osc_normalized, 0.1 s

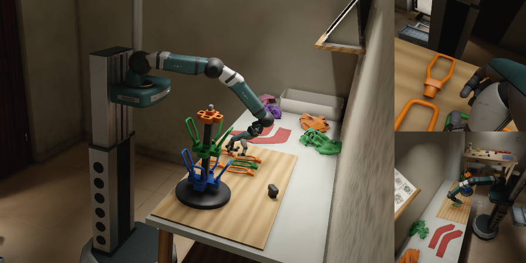R 534 112 914, -1 -37 -93, -98 19 -7, 14, tips 17 26 107, 17 68 108, 6 43 74. Base. Camera 906 -1514 1727, -31 87 -39, 93 36 7

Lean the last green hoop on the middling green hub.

[-0.027, 0.045, -0.060, 0.050, 0.026, 0.090, 0.70, 0.000, 0.000, 0.000, 0.000, 0.000, 0.000, 0.000, 0.000, 0.000, 0.000, 0.000, 0.000]
